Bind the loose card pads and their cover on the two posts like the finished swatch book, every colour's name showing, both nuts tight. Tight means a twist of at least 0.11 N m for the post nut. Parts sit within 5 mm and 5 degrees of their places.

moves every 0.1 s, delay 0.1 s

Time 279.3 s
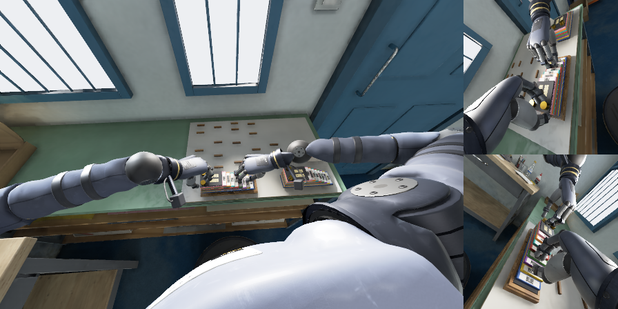C555 R509630318466594499406466495015t515532624i524562625m506561625r490540566l479539559e617562301 L471620312500600501423501436024t515473624i523434625m506434625r490460566l479461559e377568266 E477555

hold
L501500499499501500500t500495500i500505500m500505500
L502500499498501501500
L501501501499501501500t500495500i500505500m500505500
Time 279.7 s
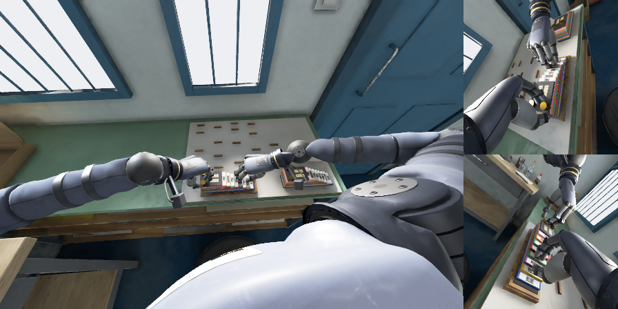C555 R509630318466594499406466495015t515532624i524562625m506562625r490540566l479539559e617562301 L471620311500600500423500436020t515471624i523436626m506436625r490460566l479461559e378568266 E477555

L500501501500502500500t500495500i500505500m500505500
Lt500498500i500505500m500505500
L499500500500503500500t500501500i500506500m500501500
L500500500500510500500t500495499i500502499m500502499
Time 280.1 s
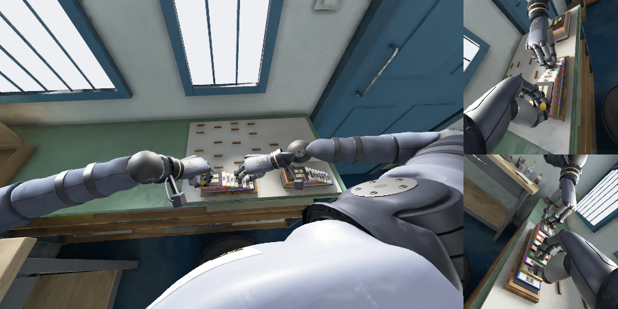C555 R509630318466594499406466495015t515532624i524562625m506562625r490540566l479539559e617562301 L472620312500600500422500438012t515468625i524441626m506440626r490460566l479461559e378568267 E477555

L499501500500519500500t501488496i499504497m500505497r500500497l500499498
L499501500499529500500t502483494i499506497m499508496l501500497e501483508
L499500500499536500500t501487496i499506498m499506497r500500497l501499497
L500500501500540499500r500500497l501499497
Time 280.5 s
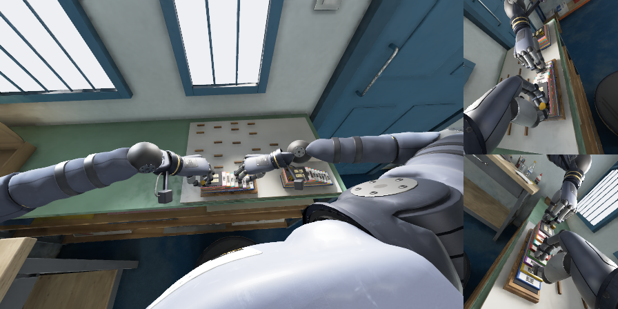C555 R509630318466594499406466495015t515532624i524562625m506562625r490540566l479539559e617562301 L472620311499600499406499467009t516465624i524441625m506441625r490460564l479461557e378564269 E477555

L500500501500542499500t500487496i498508497m500507497r500500497
L500500500500543500500t499485495r500500497l500500498
L500500500500543500500t499484495i498508497m500507497r500500497l500500498
L500499500499530499500t498486496i498507498l500500498
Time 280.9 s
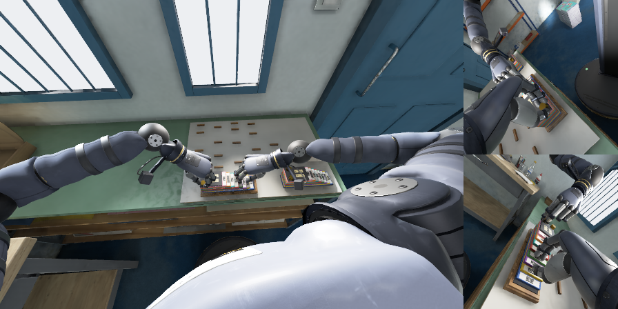C555 R509630318466594499406466495015t515532624i524562625m506562625r490540566l479539559e617562301 L472620311499600500404499528009t517465624i524442625m506442625r490460560l479460554e384564276 E477555

Lt498485495r500499497l500499498
L500500500500502500500t498484494i499508497
Ll500499499
Rm501507503 L500500500500502500500r500499499l500499499
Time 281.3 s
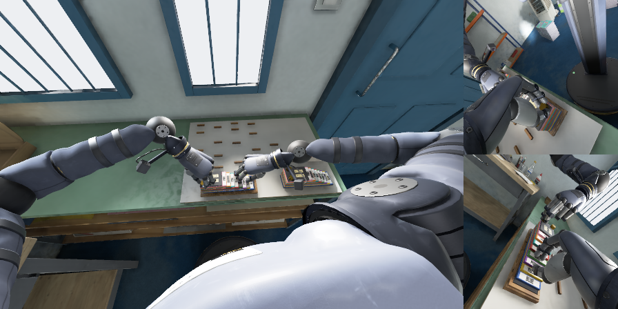C555 R509630318466594499406466495015t515532624i524562625m506562625r490540566l479539559e617562301 L472620312500600499411500545009t517466624i524442625m505442625r490459557l478459552e389565280 E477555

L500500500501518500500e513498512
L501500501501538501500t497485495i498506498m501506498r500499499
L501500501501538501500r499499499
L501499501500526500500t497484494m500507497
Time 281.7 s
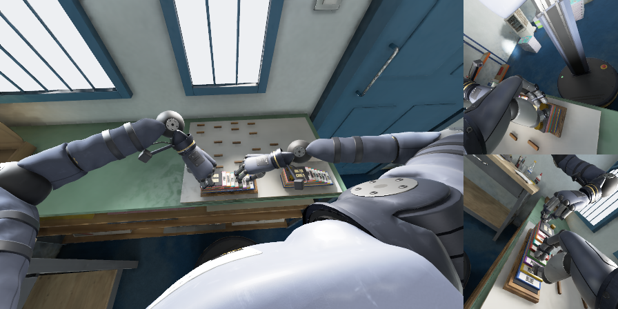C555 R509630318466594499406466495015t515532624i524562625m507562625r490540566l479539559e617561301 L472620312499600500432499573009t517466624i524442625m506442625r490458556l478458551e395565284 E477555

L500499500500513500500i498507497m500506497e510495508
L500500500500505500500
Rm500507503
hold
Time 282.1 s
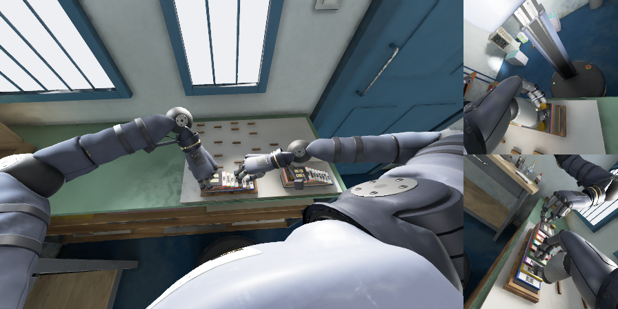C555 R509630318466594499406466495015t515532624i524562625m507562625r490540566l479539559e617561301 L472620312500600501446499584009t517466624i523442625m506442625r489457556l478458551e400563288 E477555

L500500500500501500500
L500500500500517500500
L500499501500536500500
Rm500507503 L500499501499531500500
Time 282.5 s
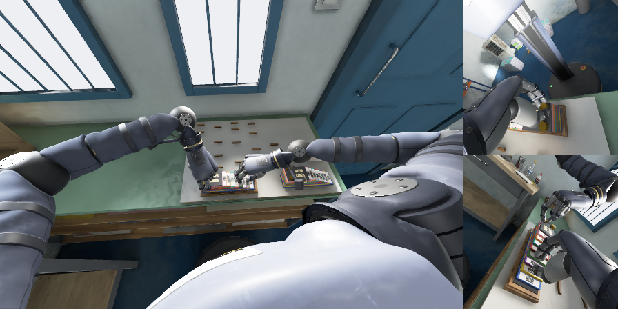C555 R509630318466594499406466495015t515532624i524562625m506562625r490540566l479539559e617561301 L472620312500600501461500592009t517466624i523442625m506442625r489457556l478458551e402563289 E477555

L500499500500514501500t496484494
L500499500
hold
Lt495487495i499507498
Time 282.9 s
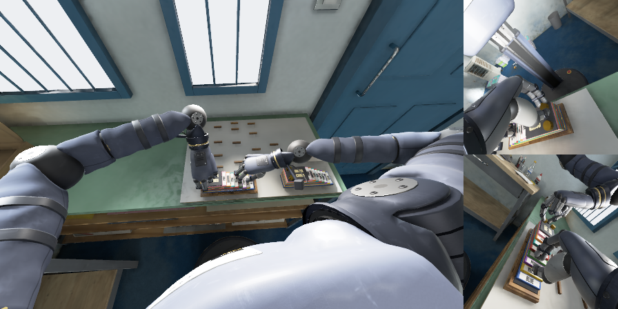C555 R509630318466594499406466495015t515532624i524562625m506562625r490540566l479539559e617561301 L472620312500600500481499598009t517466624i523441625m506442625r489457556l478458551e408563293 E477555

L500499500499500500500t498494498i500503499m500502499
L499499500499498499500t500501500i500499500m500499500
L499499500500486500500t500502500i500498500m500498500e490500495
L499500500500472500500t500503500i499497500m500497500
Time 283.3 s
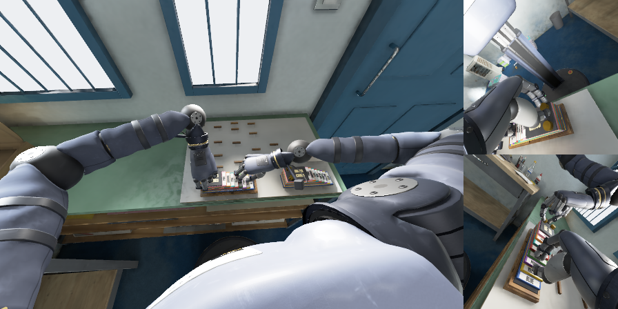C555 R509630318466594499406466495015t515532624i524562625m506562625r490540566l479539559e617561301 L472620312500600500477500597012t518467624i524440625m506441625r489457556l478458551e408563292 E477555

L499500500500469500500t500503500i500496500m500496500e476501486
L499500500500474500500t499504500i500495500m500494500r500500503l501502502
L499500500500484500500t498503500r500501504l501503503
Lr501503504l501502504
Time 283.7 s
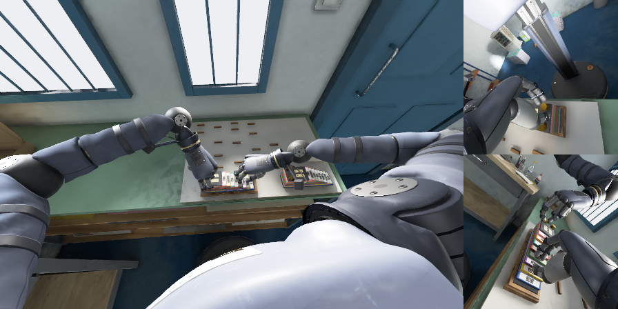C555 R509630318466594499406466495015t515532624i524562625m506562625r490540566l479539559e617562301 L472620312500600500440500580021t517471624i524435625m506435625r490458558l478459552e399564288 E477555

Lr500501505
Lr500500504l500499504
Lt499497500i500502500m500502500r500500505l500500505
Rm501506503 Lt499495500i500504500m500504500
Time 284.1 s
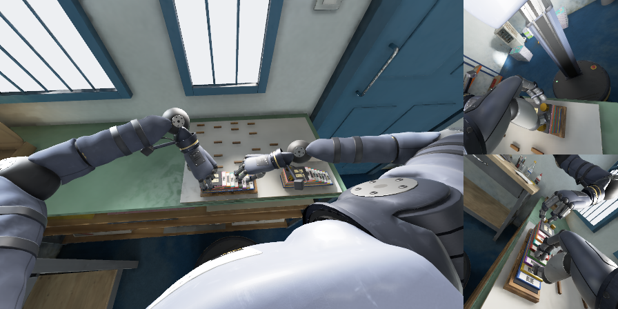C555 R509630318466594499406466495015t515532624i524562625m506562625r490540566l479539559e617562301 L472620312500600500438500579023t516472624i524434625m506434625r490459563l479460557e398564287 E477555

Li500504500m500504500
Lt500496500i500504500m500505500
Lt500501500i500504500m500504500
Li500504500m500505500
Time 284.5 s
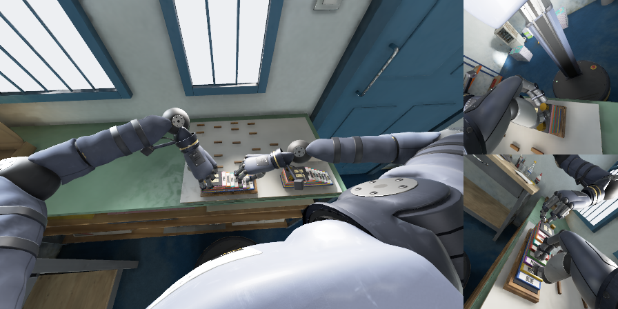C555 R509630318466594499406466495015t515532624i524562625m507562625r490540566l479539559e617562301 L472620312500600500439500579014t515468625i524439625m506439625r490460566l479461560e398564287 E477555

Rm500506503 Li500505500m499500500
Li500505500m500499500
Lt500495499i499501499m500502499
Lt501485496i498505497m500508497r500500498l500500498
Lt502484495i498506497m500509497r500500497l501500497
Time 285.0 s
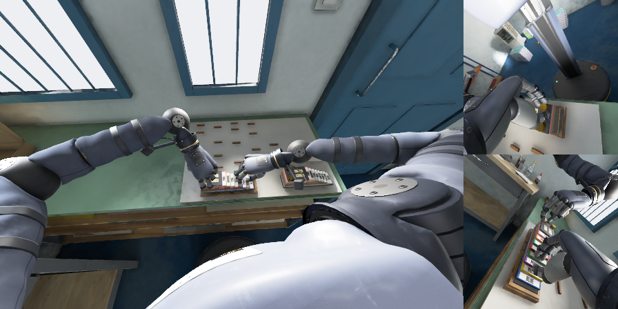C555 R509630318466594499406466495015t515532624i524562625m506562625r490540566l479539559e617562301 L472620312500600500439500579012t515469624i524442625m506441625r490460566l479461560e398564287 E477555

Lt502484495i499508497m500508497r500500497
Lt503481493i498510496m499509495r500500497l501499497
Lm499510495r500500497
Lt502481493r500500497l500500498
Lm500509496r500500497l500500498
Ll500500498
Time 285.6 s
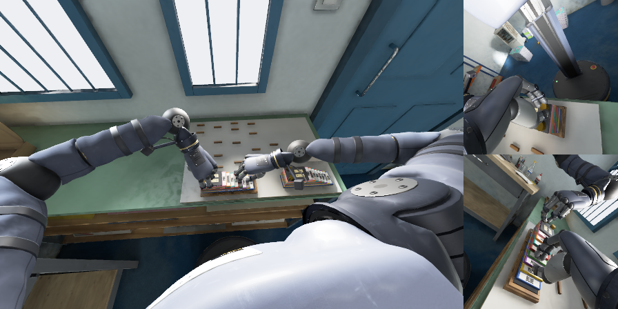C555 R509630318466594499406466495015t515532624i524562625m506562625r490540566l479539559e617562301 L472620312500600500439500579009t514467624i523442625m506442625r490460561l479460555e398564287 E477555

Lt503481493r500499497l500499498
hold
hold
Lr499499499l500499498
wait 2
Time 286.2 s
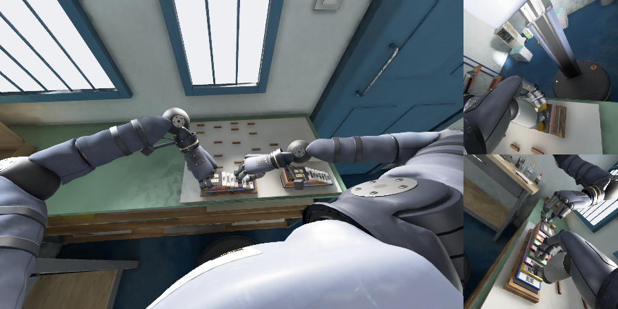C555 R509630318466594499406466495015t515532624i524562625m506562625r490540566l479539559e617562301 L472620312500600500439500579009t514466624i523442625m506442625r490459557l478459551e398564287 E477555

Lr500498499
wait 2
Rm500506502
L500500501500504499500
L499501501500513499500
L499501501500519500500
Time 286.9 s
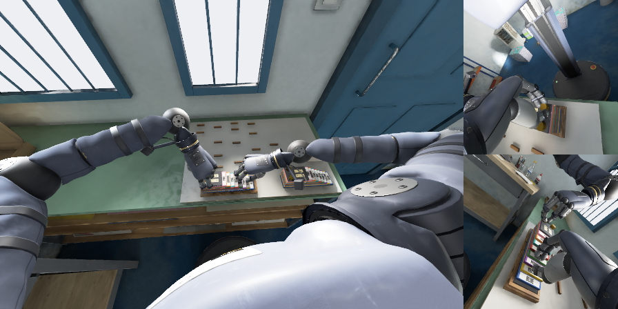C555 R509630318466594499406466495015t515532624i524562625m506562625r490540566l479539559e617562301 L472620312500600500440500580009t515466624i523442625m506442625r490457556l478458551e398564287 E477555

Rm501506503 L500501501500521500500t501481493
R499505500 L499501501500520500500e515494510
L499501501500518500500t499480492i499512496m500509495
L499501501500513500500t499477491i498513495m499510495
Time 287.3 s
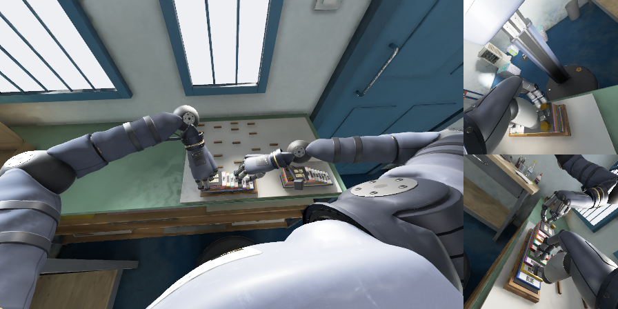C555 R509630318466594499406466495015t515532624i524562625m506562625r490540566l479539559e617562301 L472620312501600500466501594009t517466624i523441625m506443624r490457556l478458551e404563291 E477555

R499504500 L499501501500506500500t498474489i498515494m499512494
Lt498474489i497515494
Lt497474489
Li496513495m500513494
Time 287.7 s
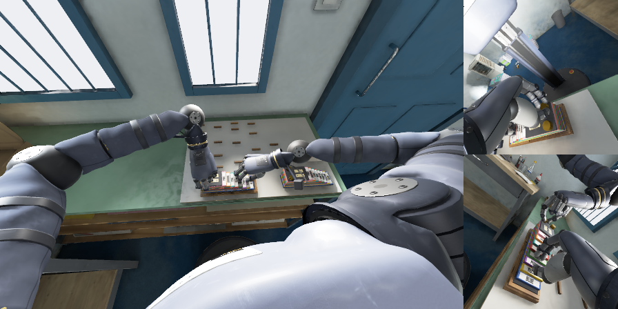C555 R509630318466594499406466495015t515532624i524562625m507562625r490540566l479539559e617562301 L472620312501600499477501597007t518465624i524443625m504443624r490457556l478458551e407563292 E477555

hold
R500505500
Rm500507503
hold
Lt498487495i499507497m501507497
Lt500499500i501500500m500501500
Lt500501500i500498500m500498500
Lt500502500i499497500m499497500
Lt499503500i499497500m499496500
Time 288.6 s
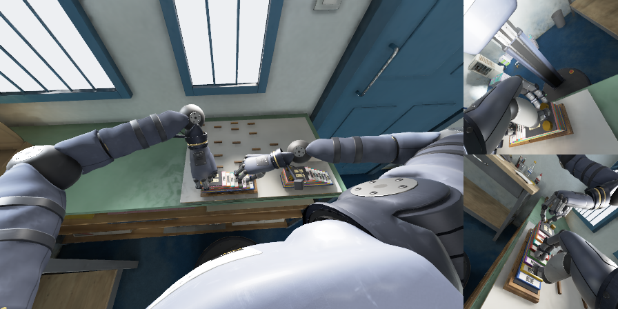C555 R509630318466594499406466495015t515532624i524562625m506562625r490540566l479539559e617562301 L472620312501600499477501597010t518466624i525441625m504443625r490457556l478458551e407563293 E477555

Lt498506500i500494500m500493500r500501502l500501501
Lt498506500i500494500m502494500r500500504l501502505
Rm500506503 Lt498503500i500496500r500501504l500501504
Lm502498500r500503504l501502504
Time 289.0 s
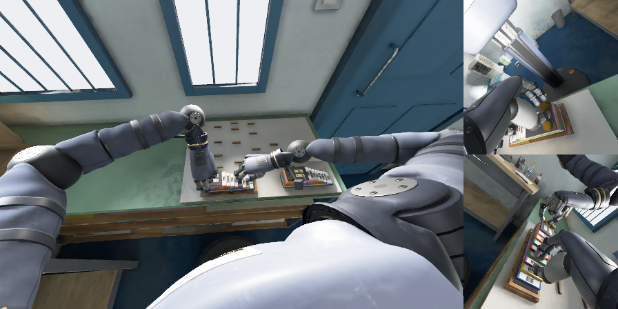C555 R509630318466594499406466495015t515532624i524562625m506562625r490540566l479539559e617562301 L472620312501600500477501597022t517472624i524435625m504436625r490457558l478460552e407563293 E477555

Rm500506503 Lr500503504l500501504
R499504500m500506504 Lr500501504l501500504
Lt499501500r500499503
Lt498501501m501500501r500500502l500500502
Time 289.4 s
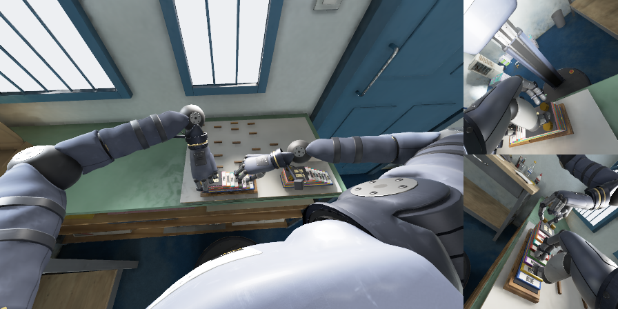C555 R509630318466594499406466495015t515532624i524562625m506562625r490540566l479539559e617562301 L472620312501600500477501597024t516472624i524433625m506434625r490460563l478461558e407563293 E477555

Lr500500502
hold
hold
R500504500m501508503
L499500500500491501500
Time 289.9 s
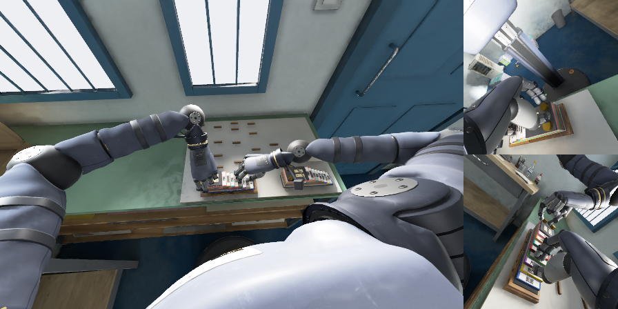C555 R509630318466594499406466495015t515532624i524562625m506561626r490540566l479539559e617562301 L472620312501600500477501597024t515472625i524433625m507434626r490460566l478461560e407563293 E477555

L500500500501475501500
L500501500501469500500
L499500500500474500500t501500499
L499500500500484500500e487498492
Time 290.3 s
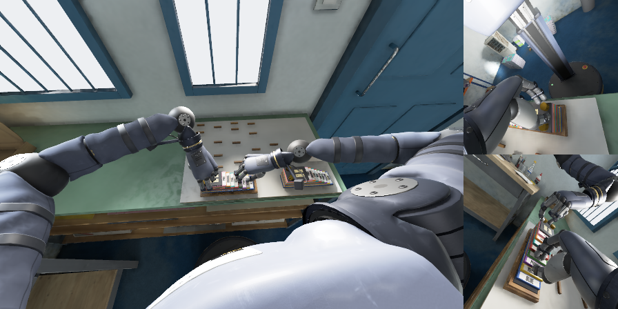C555 R509630318466594499406466495015t515532624i524562625m506562626r490540566l479539559e617561301 L472620312499600501447499584024t514473625i524433625m507434626r490460566l478461560e401564289 E477555

Lt501500500
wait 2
Rm500507502
Lt500494500i500504500m500506500
hold
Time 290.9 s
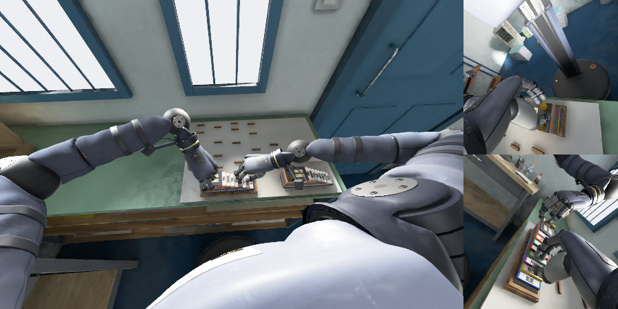C555 R509630318466594499406466495015t515532624i524562625m506562625r490540566l479539559e617562301 L472620312499600501439499579024t515473625i524433625m507434626r490460566l478461560e398564287 E477555

Lt500494500i500505500m500506500
R499504500m500506503 Lt500495500i500505500m500506500
Lt500500499i500505500m500506499
Lt500500499i500505500m500501499
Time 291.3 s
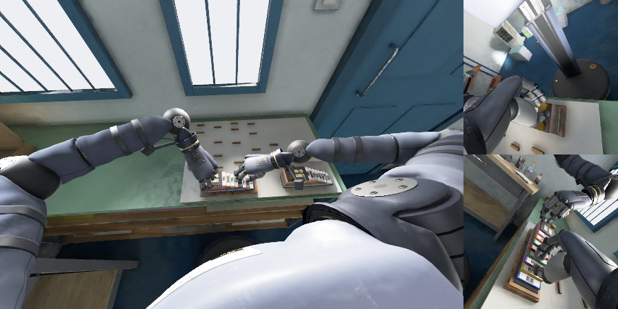C555 R509630318466594499406466495016t515532624i524562625m506562625r490540566l479539559e617562301 L472620312499600501439499579013t515468625i524439625m507440626r490460566l478461560e398564287 E477555

Lt501491498i499502499m499504498
Lt502479494i498506497m499509496r500500497l501499498
Lt503474491i498509496m499512495
Lt503476491i498510496r500500497l501499497
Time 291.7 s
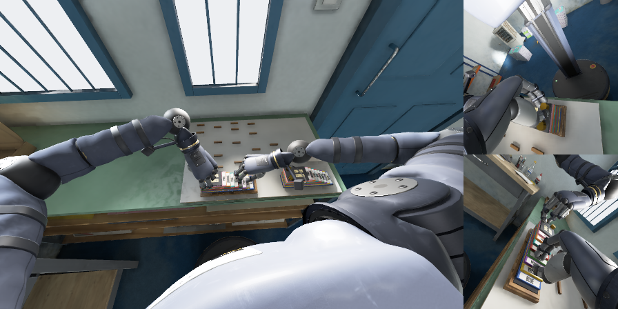C555 R509630318466594499406466495015t515532624i524562625m506562625r490540566l479539559e617562301 L472620312499600501439499579009t515466624i524441625m506443625r490460565l479461559e398564287 E477555

Lr500500497
Lr500500497l500500498
Rm501506503 Lr500500497l500500498
hold
Lr500499497l500499498
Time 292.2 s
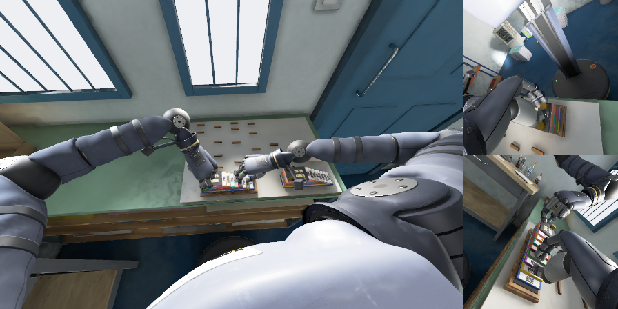C555 R509630318466594499406466495015t515532624i524562625m506562625r490540566l479539559e617562301 L472620312499600501439499579009t515465624i524441625m506443626r490460560l479460555e398564287 E477555

hold
Lr500499497l500499498
hold
Lr500499498l500499498
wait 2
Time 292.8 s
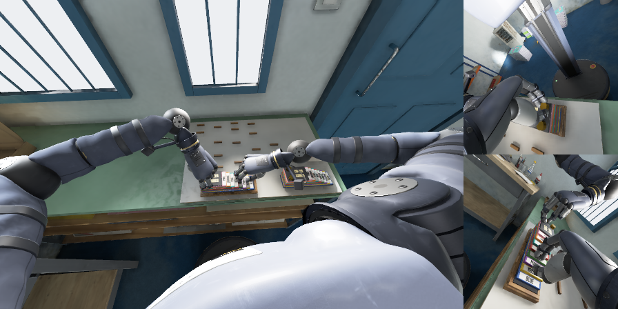C555 R509630318466594499406466495015t515532624i524562625m507562625r490540566l479539559e617562301 L472620312499600501439499579009t515466624i524441625m506443626r490458556l478458551e398564287 E477555

Rm500506503
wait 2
Lt503475490i498511496m499512494r499499500
R500503500 Lt504472488i498513495m499513493
L499500500499502500500t503475490i498511496m499512494
R499504500m500506503 L499500500499510499500t504473488i497512495m500513493
L499500499500517499500t505470487i497514495m500514493
L499500499500520500500t504473488i497513495m500513493
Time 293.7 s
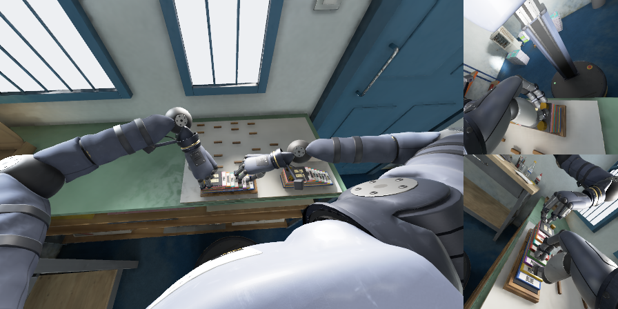C555 R509630318466594499406466495015t515532624i524562625m506562625r490540566l479539559e617562301 L472620312500600500447500585008t515465624i524441625m506443625r490457556l478458551e399564288 E477555

L498500499500520500500t503470487i497515494m499513493
L498500499500519500500t501470486
R500503499 L498500499500516500500i498516493
Lt500470486
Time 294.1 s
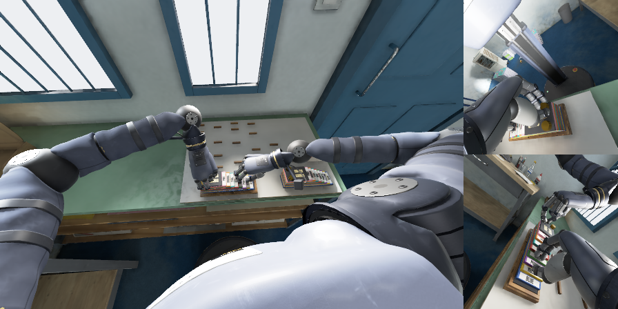C555 R509630318466594499406466495015t515532624i524562625m506562625r490540566l479539559e617562301 L472620312501600500473500596007t518465624i523440625m504446624r490457556l478458551e405564291 E477555

R499504500m500506503 L499500499500503501500
hold
Lt498471487i497515494
Rm500506503
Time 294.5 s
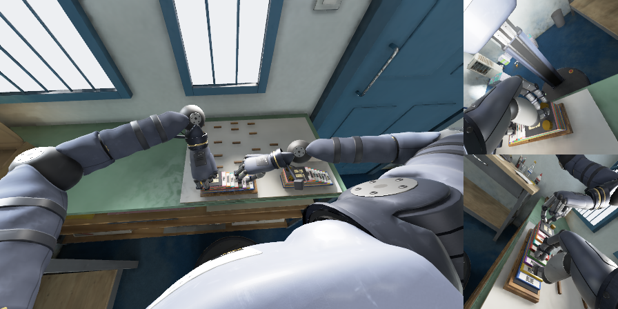C555 R509630318466594499406466495015t515532624i524562625m506562626r490540566l479539559e617562301 L472620312500600500477500597006t518464624i524441625m503446624r490457556l478458551e407563292 E477555

hold
R500503500
Lt497471486m502510495
hold
L499500500
Rm500505502 Lt496470487i496516494
hold
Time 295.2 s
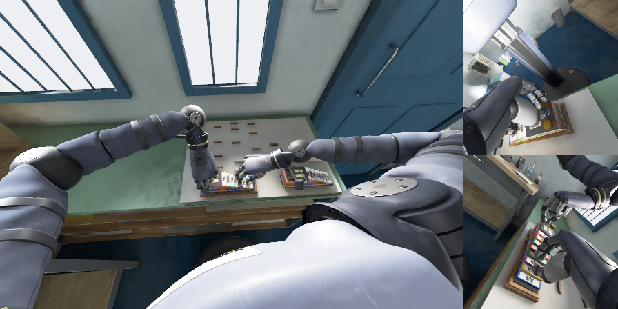C555 R509630318466594499406466495016t515532624i524562625m506563626r490540566l479539559e617561301 L472620312500600500477500597007t518465624i524440625m506445625r490457556l478458551e407563292 E477555

Lt495470486i497517493m500510495
Lt497477491i498513495m500507496
Lt498492498i499505499m500503499
R499504500m501504501 Lt500501500i499499500m500499500
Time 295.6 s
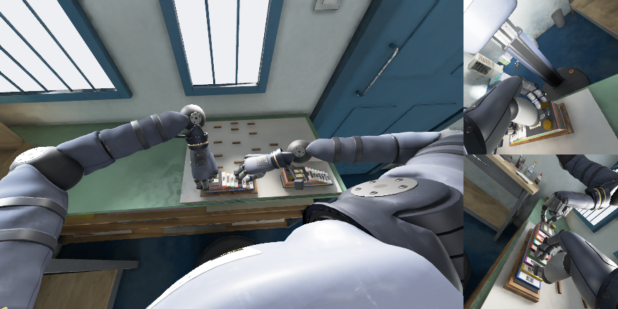C555 R509630318466594499406466495016t515532624i524562625m506563626r490540566l479539559e617561301 L472620312501600500477500597007t518465624i524440625m505445625r490457556l478458551e407564292 E477555

Lt500502500i499498500m500498500
Lt500503500i500496500m500497500
R499504499 Lt500503500i500495500m500496500
Lt499507499i500494500m500490500r500501502l501502503
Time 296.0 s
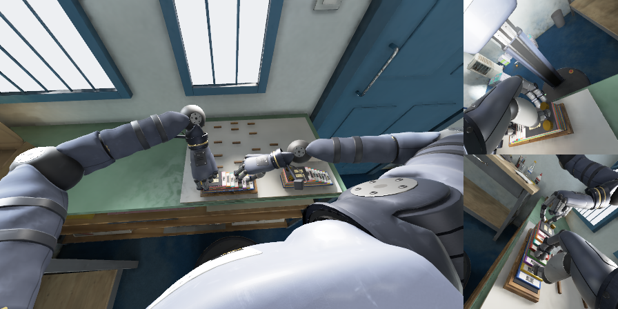C555 R509630318466594499406466495016t515532624i524562625m507563625r490540566l479539559e617562301 L472620312500600500477500597014t518468625i524436626m505442625r490457556l478458551e407563292 E477555

Rm500504502 Lt498505500i500498500m501490500r500502506l500501503
Lt498503500m501494500r500501504l501502505
Rm500504503 Lt498500500m501499500l500501503
Lr500500502l500500503
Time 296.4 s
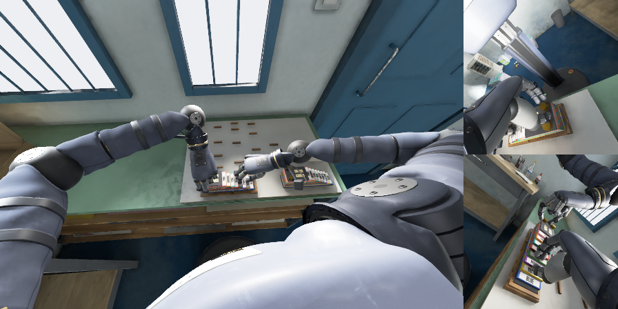C555 R509630318466594499406466495015t515532624i524562625m506562625r490540566l479539559e617562301 L472620312500600500477500597025t517473625i524433626m506432625r490459561l478460555e407563292 E477555

Lt498500500m500501500l500500502
Lr500500502
Lt498501500r500500502l501500501
Lr500500502l501500501
Lr500500502
Ll500501501
Ri500500501 L500500500500497500500r500501501
L499500499500483500500t498502500r500501501
